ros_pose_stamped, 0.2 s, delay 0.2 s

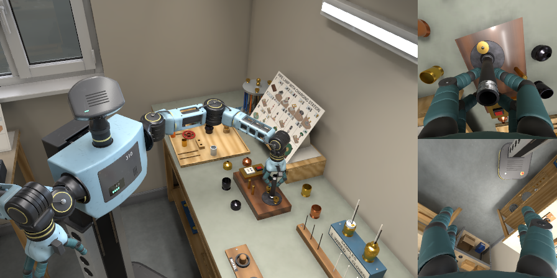R 271 -388 425, 0 0 -100, 0 100 0, 112, tips 19 -66 131, 19 66 131, -19 66 131, -19 -66 131. L 510 475 121, -1 1 -100, -84 -54 0, 14, tips 19 15 130, 19 -15 131, -19 -5 127, -19 5 127. Base. Camera 835 -630 1175, -41 69 -59, 86 51 0
right_pose: {position: {x: 0.2711, y: -0.3877, z: 0.4249}, orientation: {x: 0.000, y: -1.000, z: 0.000, w: 0.001}}
right_gripper: {position: 0.1117}
right_thumb: {thumb_x: 0.0186, thumb_y: -0.0659, thumb_z: 0.1312}
right_index: {index_x: 0.0186, index_y: 0.0657, index_z: 0.1312}
right_middle: {middle_x: -0.0186, middle_y: 0.0657, middle_z: 0.1312}
right_ring: {ring_x: -0.0186, ring_y: -0.0657, ring_z: 0.1312}
left_pose: {position: {x: 0.5099, y: 0.4746, z: 0.1207}, orientation: {x: -0.878, y: 0.479, z: 0.004, w: 0.001}}
left_gripper: {position: 0.0141}
left_thumb: {thumb_x: 0.0185, thumb_y: 0.0151, thumb_z: 0.1299}
left_index: {index_x: 0.0186, index_y: -0.0152, index_z: 0.1306}
left_middle: {middle_x: -0.0186, middle_y: -0.0048, middle_z: 0.1268}
left_ring: {ring_x: -0.0186, ring_y: 0.0055, ring_z: 0.1270}
base: {forward: 0.0000, left: 0.0000, turn_left: 0.000}

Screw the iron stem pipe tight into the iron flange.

right_pose: {position: {x: 0.2711, y: -0.3884, z: 0.4247}, orientation: {x: 0.000, y: -1.000, z: 0.000, w: 0.000}}
left_pose: {position: {x: 0.5138, y: 0.4759, z: 0.1216}, orientation: {x: -0.829, y: 0.560, z: -0.001, w: 0.003}}
left_gripper: {position: 0.0000}
left_thumb: {thumb_x: 0.0187, thumb_y: -0.0046, thumb_z: 0.1200}
left_index: {index_x: 0.0176, index_y: 0.0162, index_z: 0.1128}
left_middle: {middle_x: -0.0186, middle_y: 0.0147, middle_z: 0.1142}
left_ring: {ring_x: -0.0186, ring_y: -0.0140, ring_z: 0.1144}
